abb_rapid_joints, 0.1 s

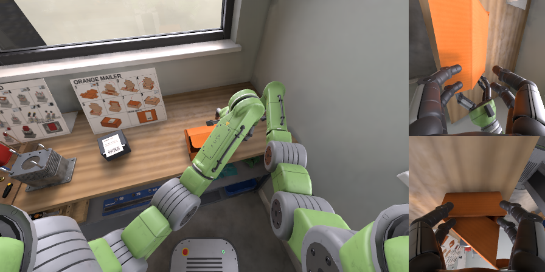R joints 9 36 33 29 82 -139 -142, 624 -168 938, -11 49 -87, -97 -23 0, 84, tips 18 -50 147, 18 50 147, -18 48 147, -18 -51 147. L joints -42 6 71 48 20 -130 -89, 554 -82 1064, 52 12 -85, 82 20 53, 56, tips 19 36 147, 18 -36 147, -18 -36 147, -18 36 147. Torso joints 721. Base. Head 0 52. Camera 109 -2 1560, 62 0 -79, 0 -100 0
T_ROB_R: MoveAbsJ [9.1,36.4,33.2,29.1,82.4,-139.0,-142.3], vmax, fine, tool0;
T_ROB_R: g_MoveTo 84.1;
T_ROB_R: Set_thumb [18.0,-50.1,146.7];
T_ROB_R: Set_index [18.4,49.9,146.9];
T_ROB_R: Set_middle [-18.4,48.1,147.1];
T_ROB_R: Set_ring [-18.4,-50.9,146.8];
T_ROB_L: MoveAbsJ [-42.1,5.6,70.9,48.0,20.2,-129.8,-88.7], vmax, fine, tool0;
T_ROB_L: g_MoveTo 56.0;
T_ROB_L: Set_thumb [18.5,35.8,146.7];
T_ROB_L: Set_index [18.4,-36.2,146.8];
T_ROB_L: Set_middle [-18.4,-36.2,146.9];
T_ROB_L: Set_ring [-18.4,35.6,146.6];
Set_torso [720.6];
Set_base [0.0,0.0,0.0];
Set_head [-0.1,51.9];

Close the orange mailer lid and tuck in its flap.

T_ROB_R: MoveAbsJ [9.1,36.4,33.1,29.1,82.3,-138.9,-142.4], vmax, fine, tool0;
T_ROB_R: Set_index [18.4,50.3,146.9];
T_ROB_R: Set_middle [-18.4,49.4,146.7];
T_ROB_R: Set_ring [-18.4,-50.4,146.8];
T_ROB_L: MoveAbsJ [-41.5,7.9,71.7,46.3,21.5,-131.6,-88.5], vmax, fine, tool0;
T_ROB_L: Set_thumb [18.5,36.3,146.5];
T_ROB_L: Set_index [18.4,-36.4,146.9];
T_ROB_L: Set_middle [-18.4,-36.6,147.0];
T_ROB_L: Set_ring [-18.4,35.5,146.9];
Set_base [-0.1,0.0,0.0];
